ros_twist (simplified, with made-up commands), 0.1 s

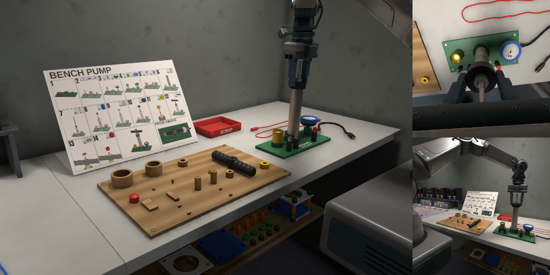R 601 -237 202, 0 0 -100, 1 -100 0, 49. Base. Camera -61 591 386, 77 -54 -34, -58 -82 0

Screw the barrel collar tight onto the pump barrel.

twist: {linear: {x: 0.000, y: 0.000, z: 0.000}, angular: {x: 0.00, y: 0.00, z: 0.00}}
gripper: {position: 0.064}
cmd_vel: {linear: {x: 0.000, y: 0.000}, angular: {z: 0.00}}
